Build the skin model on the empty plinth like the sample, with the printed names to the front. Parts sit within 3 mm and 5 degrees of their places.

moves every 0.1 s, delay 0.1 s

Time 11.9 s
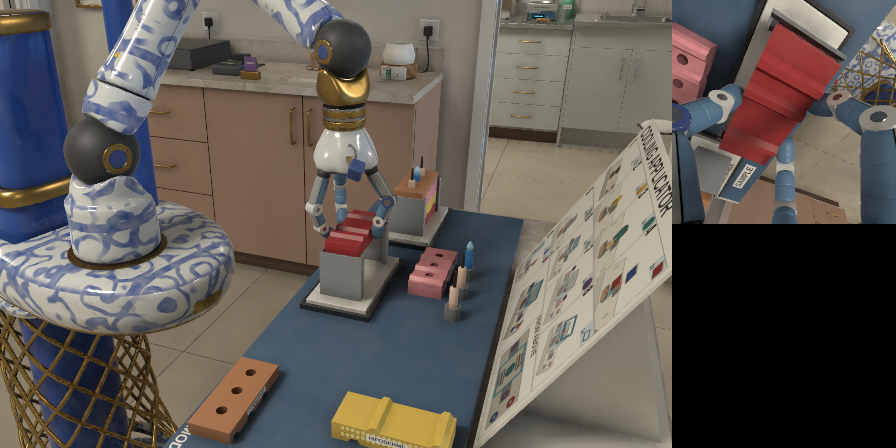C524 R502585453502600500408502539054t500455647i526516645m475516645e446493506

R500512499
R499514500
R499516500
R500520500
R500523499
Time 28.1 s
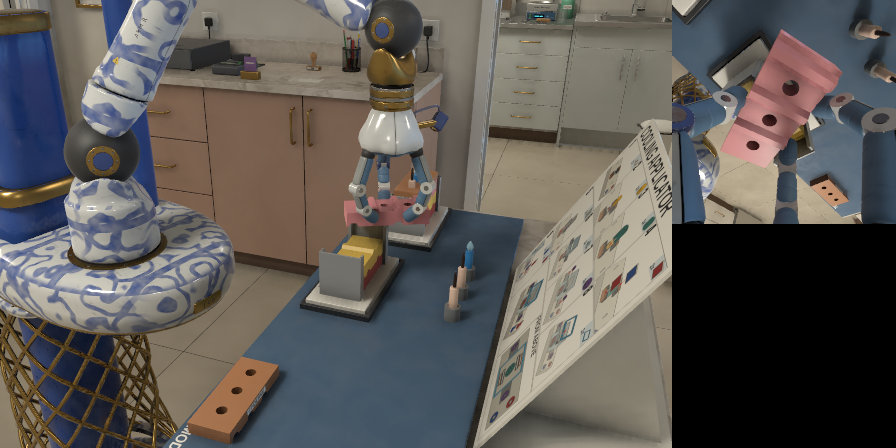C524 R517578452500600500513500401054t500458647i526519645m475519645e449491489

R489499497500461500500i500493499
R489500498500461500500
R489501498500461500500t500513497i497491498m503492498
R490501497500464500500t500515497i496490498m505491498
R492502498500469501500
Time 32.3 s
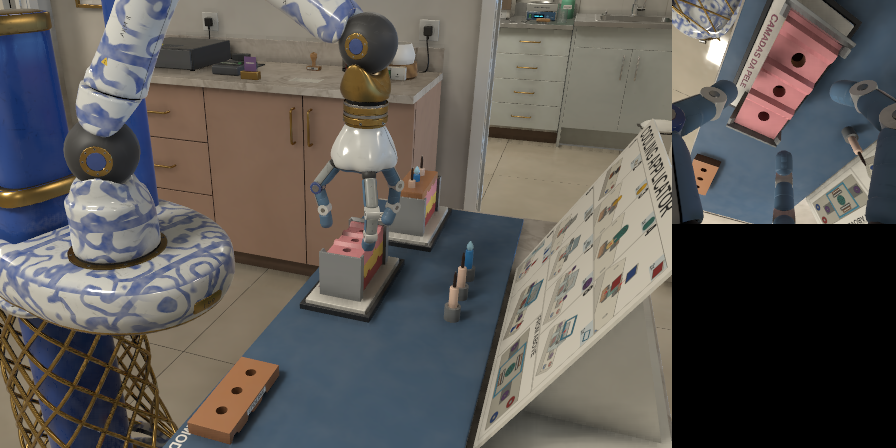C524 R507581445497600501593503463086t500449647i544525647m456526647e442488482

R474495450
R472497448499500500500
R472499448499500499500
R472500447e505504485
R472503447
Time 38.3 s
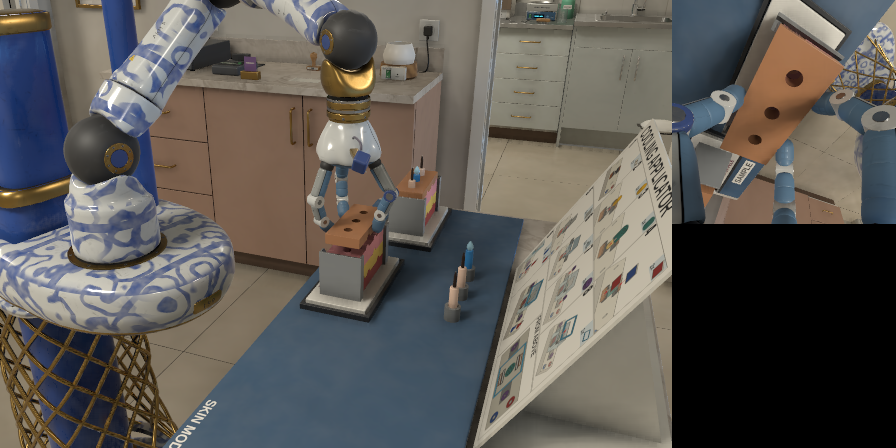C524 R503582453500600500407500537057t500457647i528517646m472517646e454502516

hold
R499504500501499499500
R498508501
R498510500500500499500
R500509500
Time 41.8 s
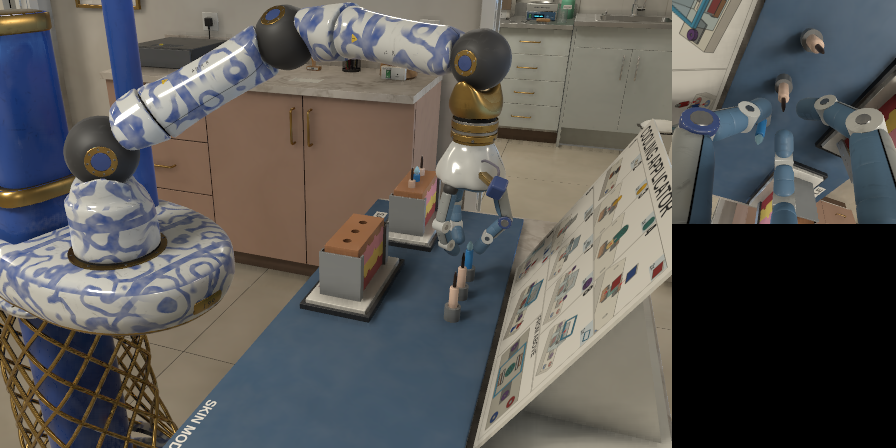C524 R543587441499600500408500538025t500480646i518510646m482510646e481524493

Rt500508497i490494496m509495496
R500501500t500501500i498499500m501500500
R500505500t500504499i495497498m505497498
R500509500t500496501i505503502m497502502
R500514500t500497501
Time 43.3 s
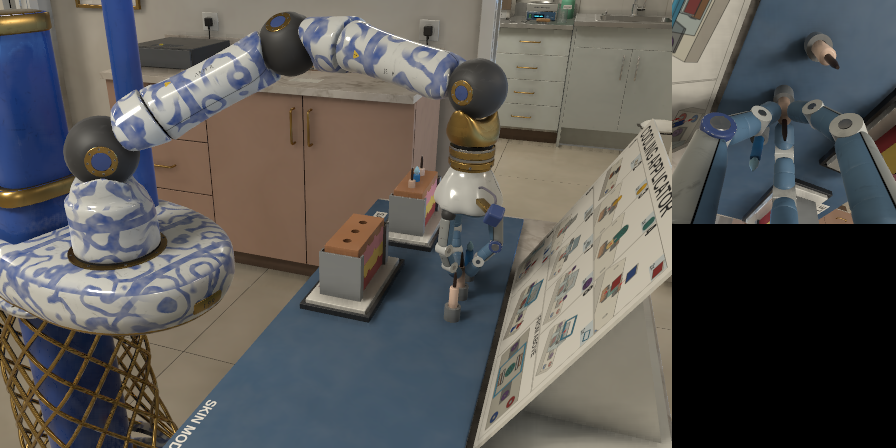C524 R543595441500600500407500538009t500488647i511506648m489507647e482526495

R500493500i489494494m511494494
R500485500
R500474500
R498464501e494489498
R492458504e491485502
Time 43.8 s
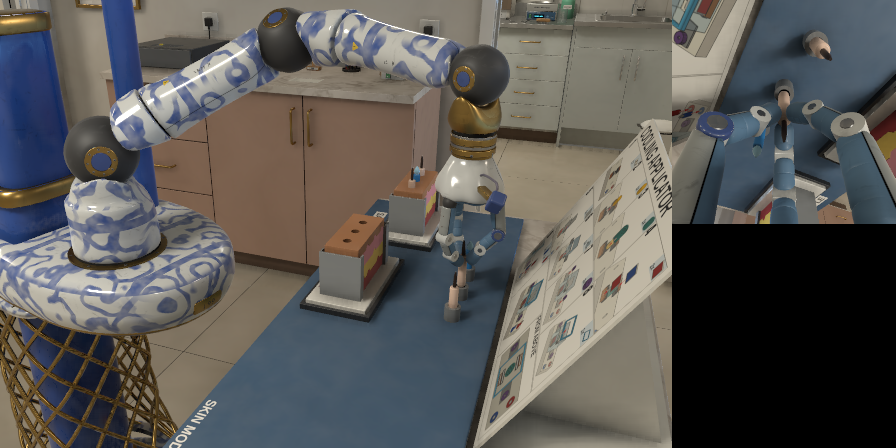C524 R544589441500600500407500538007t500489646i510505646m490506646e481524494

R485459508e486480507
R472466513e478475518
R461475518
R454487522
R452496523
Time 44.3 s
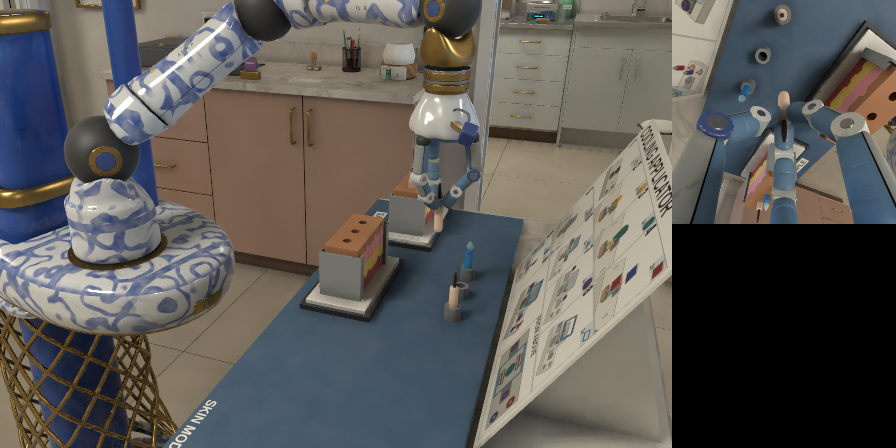C524 R532570447501600500407501538007t500489646i510505646m490506646e471512501

R455501521
R461503518e469487524
R472504513
R483505508
R492504503
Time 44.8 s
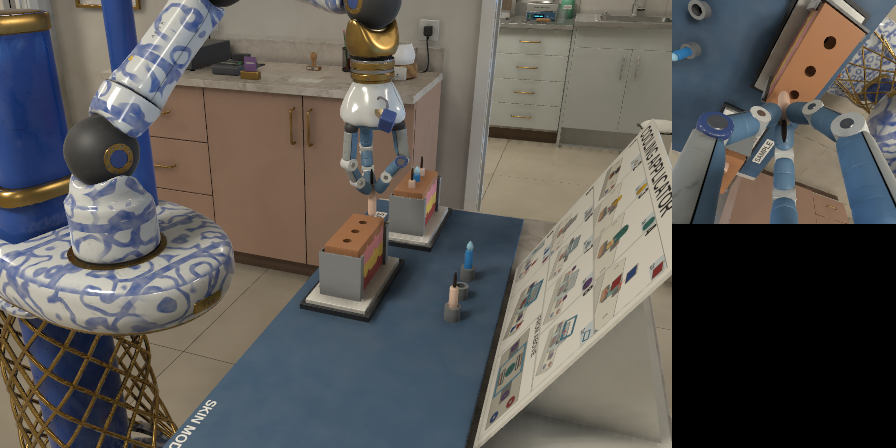C524 R511570458501600500407501538007t500489646i510505646m490506646e453502516

hold
hold
hold
R500503499501500501500
R501506499503500502500
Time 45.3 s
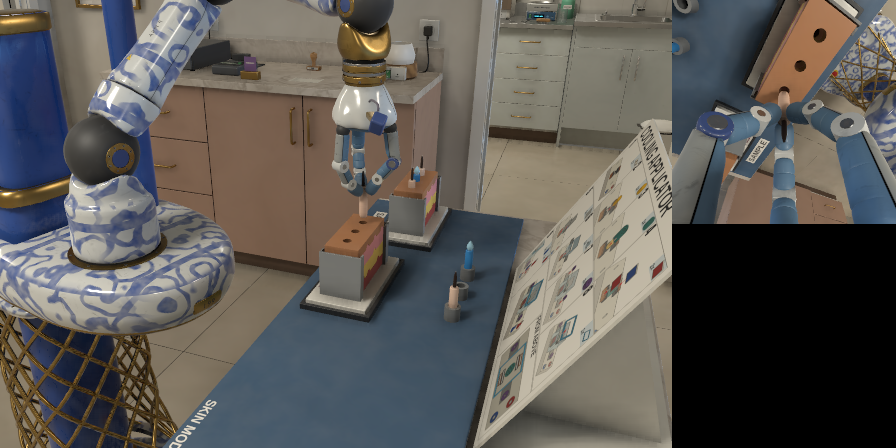C524 R509571459500600500407500538007t500489646i510505646m490506646e452501517

R501508499
R500509499
R499510500
R500512499
R500513499
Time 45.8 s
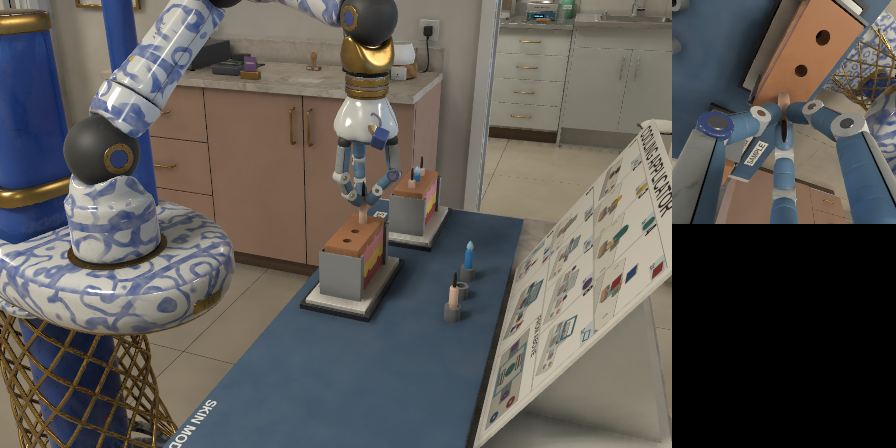C524 R509576458498600503407497538007t500489646i510505646m490506646e454503515

R499513500
R499511500
R500509500
R500505500
hold
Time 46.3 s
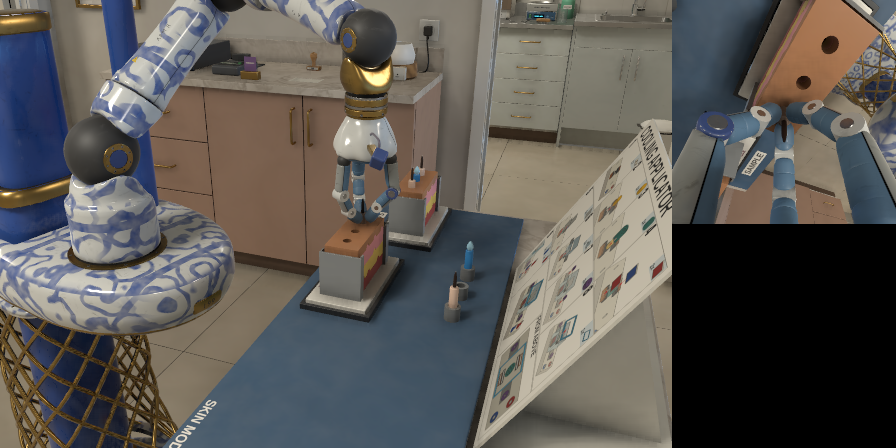C524 R509582458498600503407497538007t500489646i510505646m490506646e456504516

R500500500
hold
Rt500506498i492496496m508495496
Rt500502499i497499499m503498499
R500499500t500499500i501500500m499500500
Rt500499500i501501500m499501500
R500500500t500498500i502501500m498501500
Rt500498500
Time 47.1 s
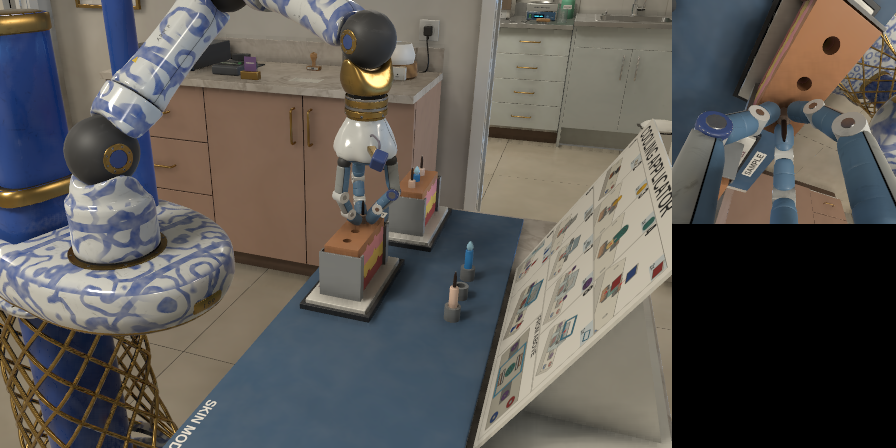C524 R509582458498600503407497538011t500487647i511506647m488507647e456504516

Rt500495500i505503500m496502500
hold
Rt500496500
hold
hold
R500493500
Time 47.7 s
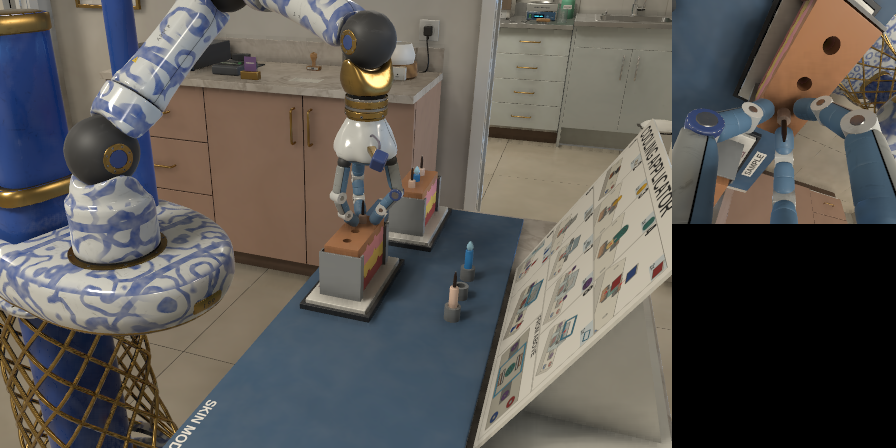C524 R509582458498600503407497538021t500481647i516509647m484509647e456504516

R502485500
R508475500
R518471500
R535478499499500500500
R549490497
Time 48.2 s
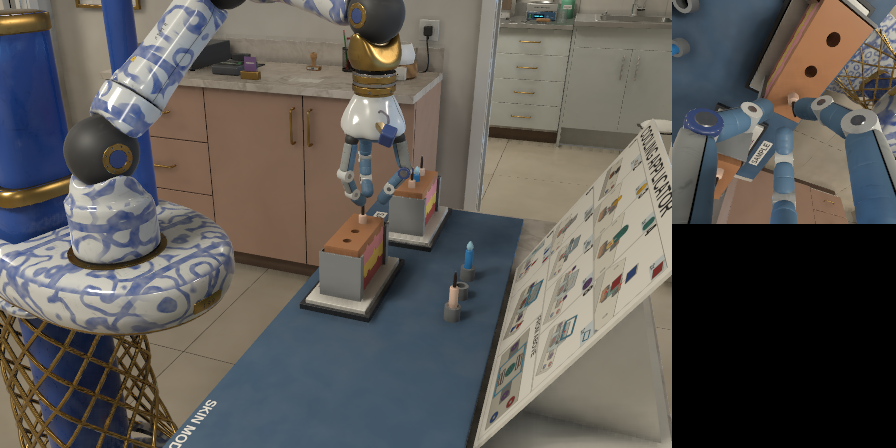C524 R513573458498600502407497538022t500481647i517509647m484509647e456503514

R556499497499500499500
R555505497
R550514497500500498500
R544524497
R530533498500501498500e521527490
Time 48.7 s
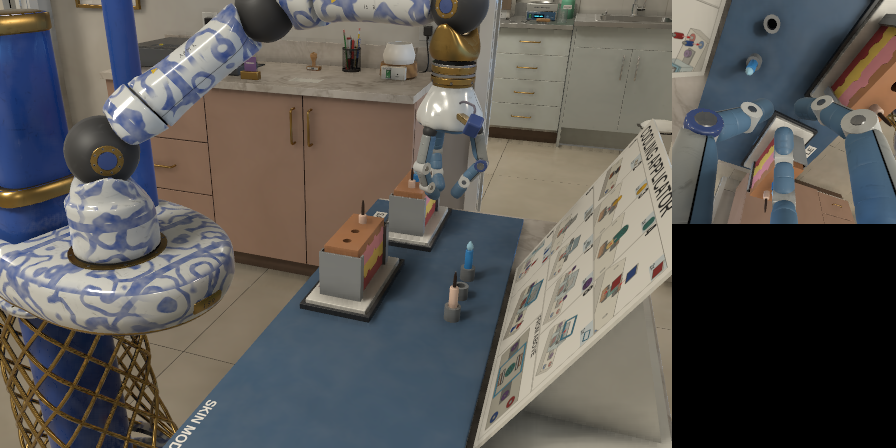C524 R540572456498600500407498538022t500481647i517509647m484509647e474516502

R517538498e513522500
R507530499
R502520499
R500510500
hold
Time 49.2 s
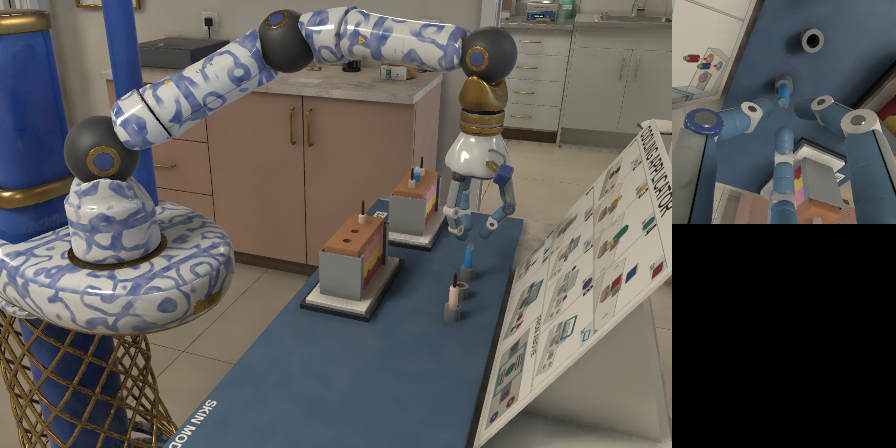C524 R549588455499600500408500538022t500481647i517509647m484509647e481526499

hold
hold
R499506499499500500500
R499513499t500503500i497499500m502499500
R500515500t500505500i495498500m504498500
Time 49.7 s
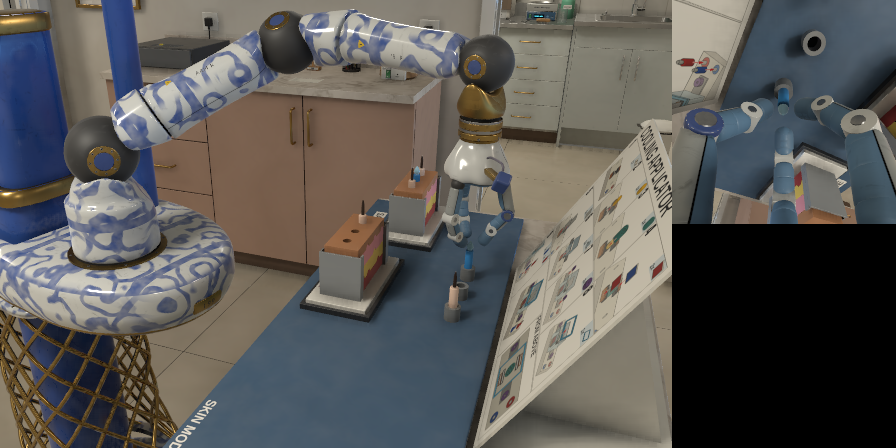C524 R549591455500600499408500538022t500481647i517509647m484509647e481526500

R500513500t500505500
R500508500t500505500i495497500m505497500
Rt500505500i495497500m505497500
Rt500505500i495497500m505497500
Rt500501499i497498498m502499498
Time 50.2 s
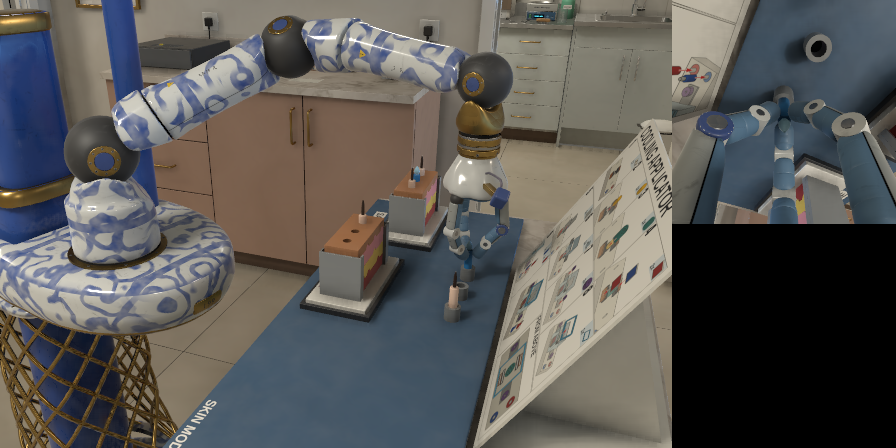C524 R549595455500600499408500538009t500488647i511506648m489507647e482528501

Rt500504497i493496495m507496495
Rt500508495i489494493m511494493
R500499500i489494493
R500492500
R500483500
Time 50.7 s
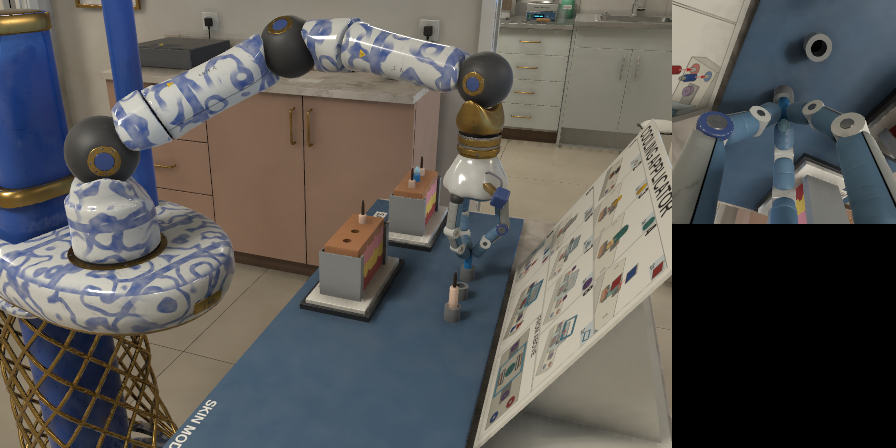C524 R549595455500600499408500538007t500488646i510506646m490506646e482528501

R499471500
R497461500
R488457499e490482500
R477459497e484478506
R463468496e476472514
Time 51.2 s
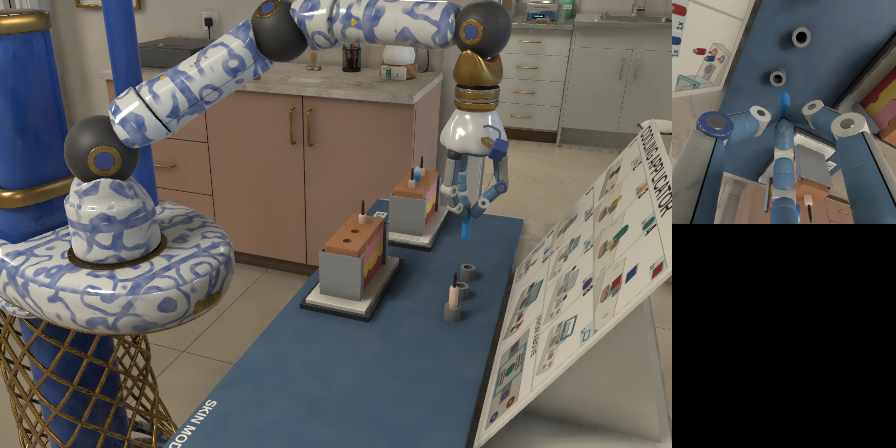C524 R546577455500600499408501538007t500488646i510506646m490506646e479522500

R452478494e470470519
R445489493e466471520
R443497492e466474518
R446501493e468478514
R453503494e472482511
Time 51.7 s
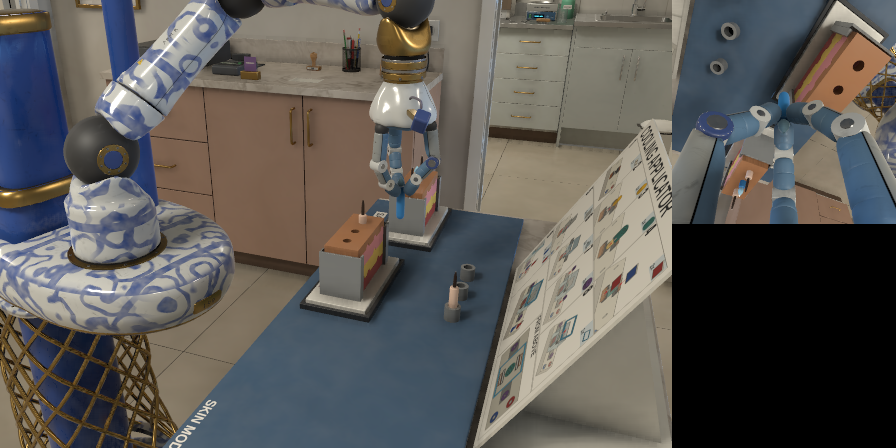C524 R519569452501600500408501538007t500488646i510506646m490506646e462506509

R466504495e481489507
R479505497
R490504499
hold
hold
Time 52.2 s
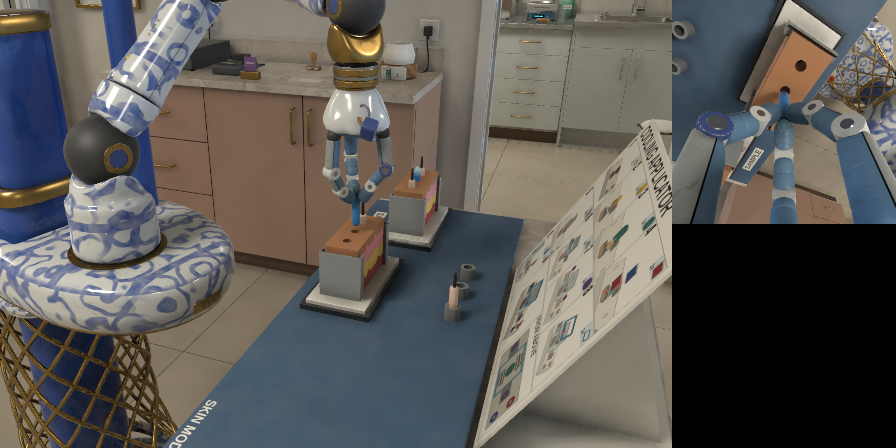C524 R505571451500600500408500538007t500488646i510506646m490506646e453500513

hold
R500503499501499501500
R500506498
R500508498501500500500
R499509500
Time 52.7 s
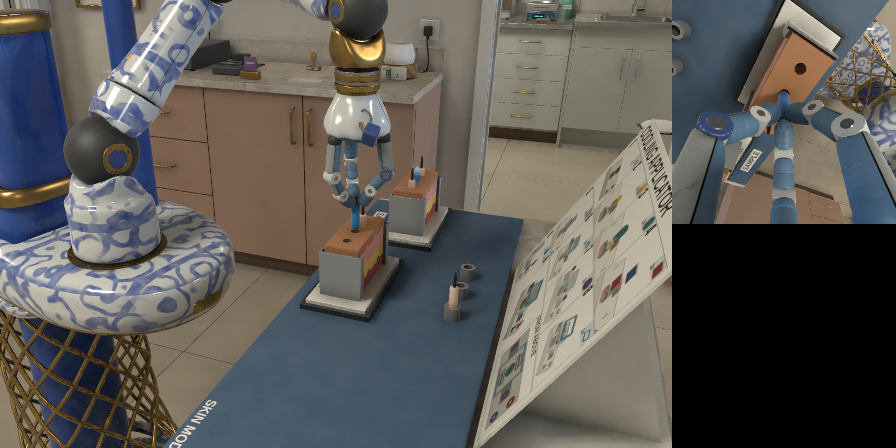C524 R505573450499600501407499537007t500488646i510506646m490506646e454500512

R500511500
R500512500
R500513500
R500513500
R500511499
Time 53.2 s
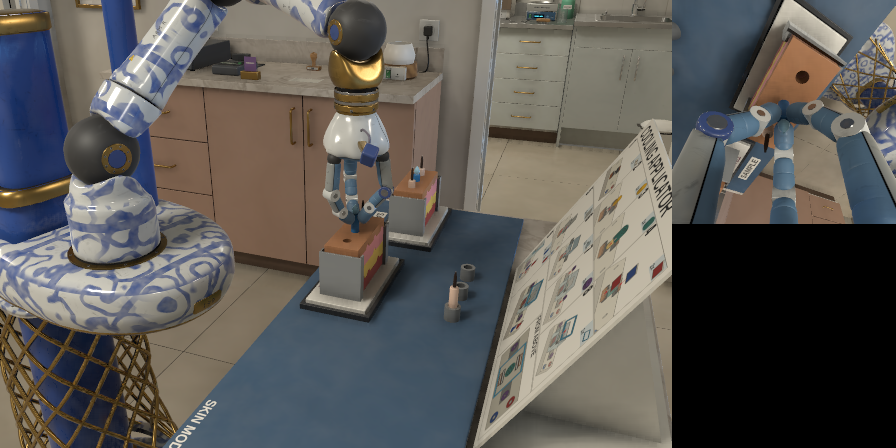C524 R505579450499600501407499537007t500488646i510506646m490506646e455502512

R500509499
R500505500
hold
hold
Rt500504498i495497497m505497497
Rt500501500i499500500m501500500
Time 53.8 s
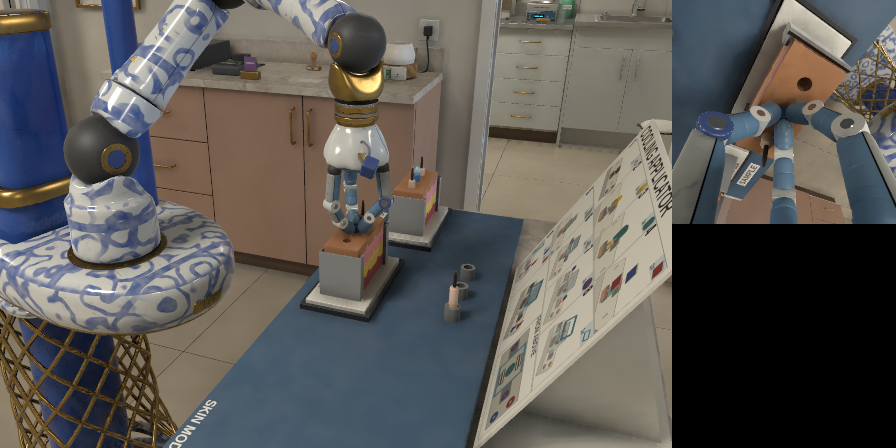C524 R505582450499600501407499538008t500488646i510506646m489506646e457503512

Rt500499500i501500500m499500500
Rt500498500i501501500m499501500
Rt500497500i502501500m498501500
Rt500497500i502501500m498501500
Rt500495500i505503500m496503500
hold
Rm497502500
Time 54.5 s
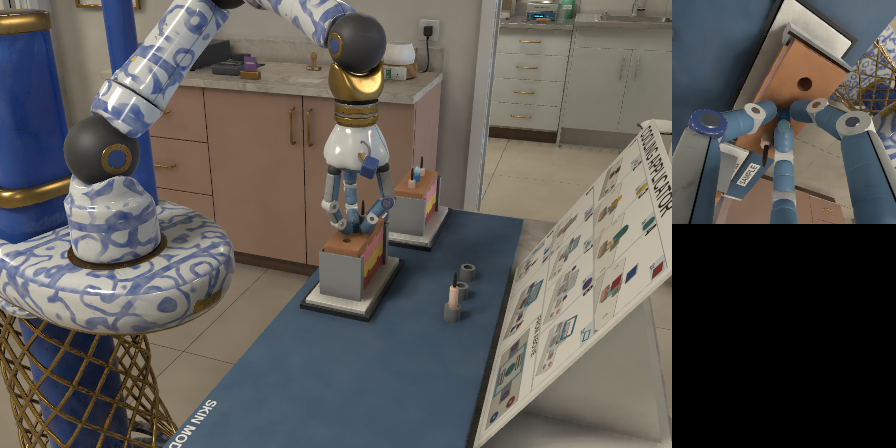C524 R505583450499600501407499538017t500483646i514508646m486508646e457503512

R500499500
hold
hold
R500492500
R502482499
R511473493
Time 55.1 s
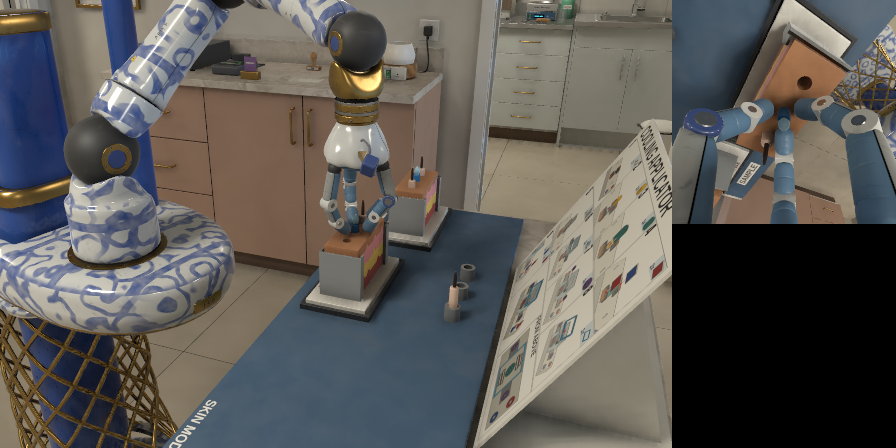C524 R506581450499600501407499538022t500481646i516509646m484510647e456502512

R523470484
R538480474
R549493468
R551506465499500499500
R547514467e537533461
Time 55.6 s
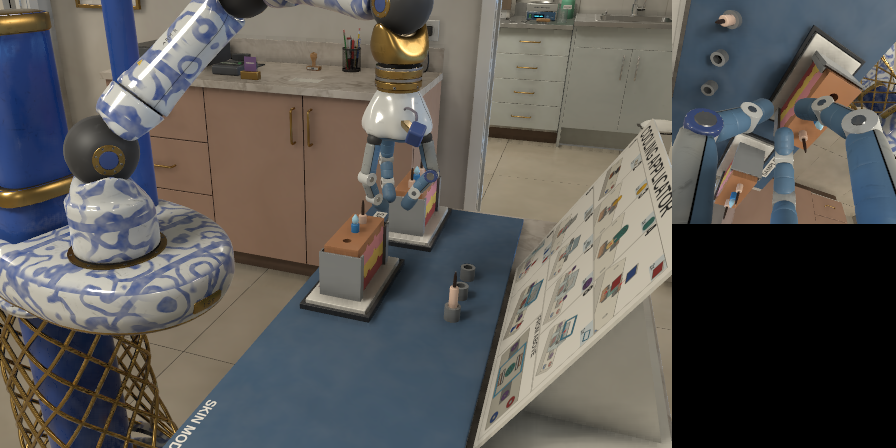C524 R521570440498600501407498538022t500481646i516509646m484510647e467507500

R537526474e530532470
R526537482
R513533491
R504524496
R500513499
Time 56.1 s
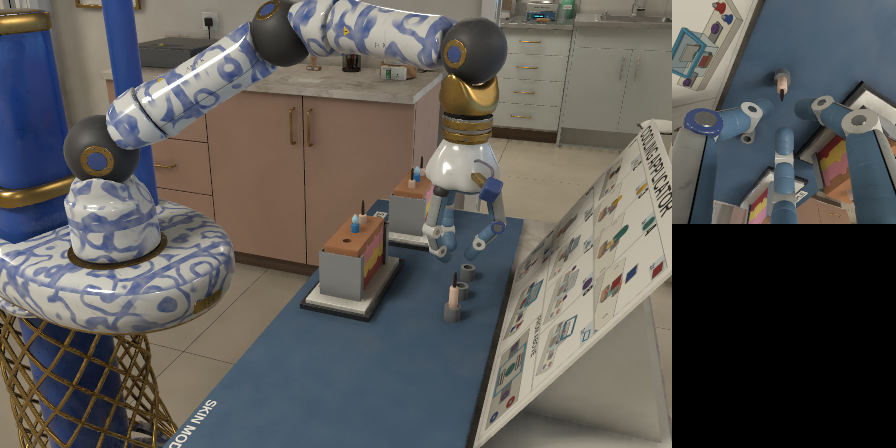C524 R538583427499600500407499538022t500481646i516509646m484510647e481521485

hold
hold
hold
R500504500
R500510500
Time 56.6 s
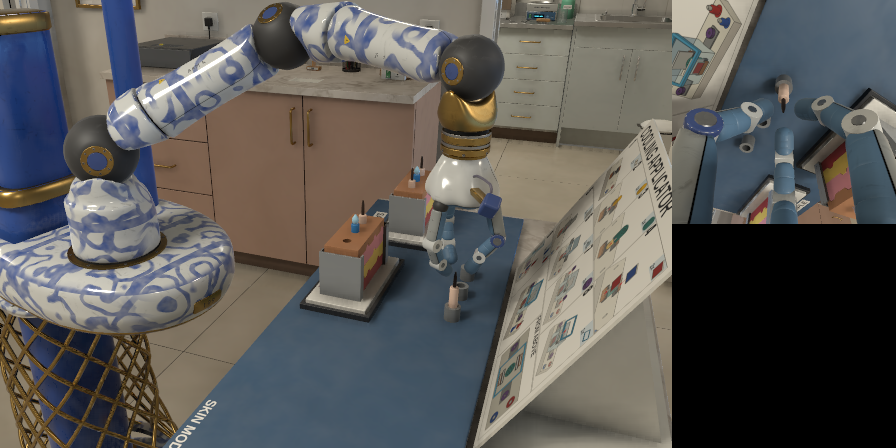C524 R538586427500600499407500538022t500481646i516509646m484510647e481522486

R500515501
R500517501t500502500i498499500m502499500
R500515500t500505500i496498500m504497500
R500511499499501500500
R500506499t500505500i496498500m504497500
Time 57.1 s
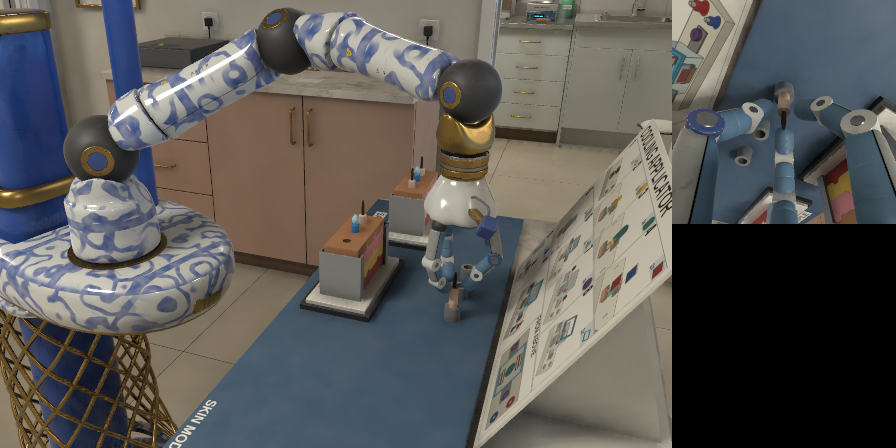C524 R538594428500600500407500538019t500483646i515509647m485509647e482524487

R500501500500500500500t500505500i496497500m505498500
Ri496497500m505498500
Ri498499500m505497500
Rt500502498i496498497m504497497
Rt500506497i491495495m508495495
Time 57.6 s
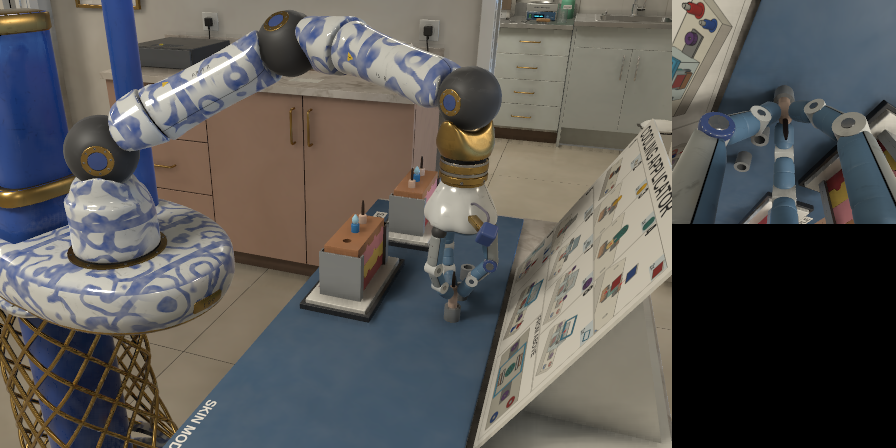C524 R538595427500600499407500538009t500488647i512507648m489506648e483525487

R499499500t500507496i490494494m509495494
R500493500t500506497i492496496m507496496
R500485500
R500474500m507496496
R498464501m508496495e494490498
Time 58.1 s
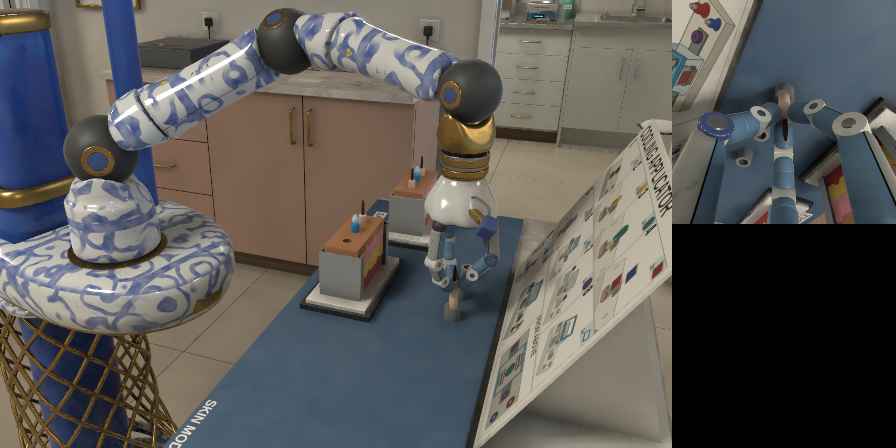C524 R538592427500600499408500538008t500489646i511506646m490505647e482524487

R492459504i492495495e491486502
R484459507t500506497i491495495m509496495
R471466511t500507496i490494494m510495494
R460476516t500508496
R454486520
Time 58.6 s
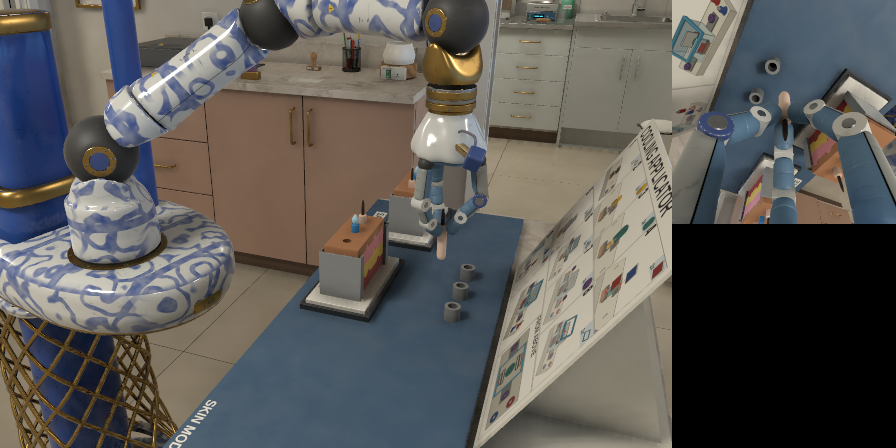C524 R531572430500600499408501538007t500489646i511506646m490505646e475514491

R451495520e466475532
R453501518
R460503516
R472505511
R483505507
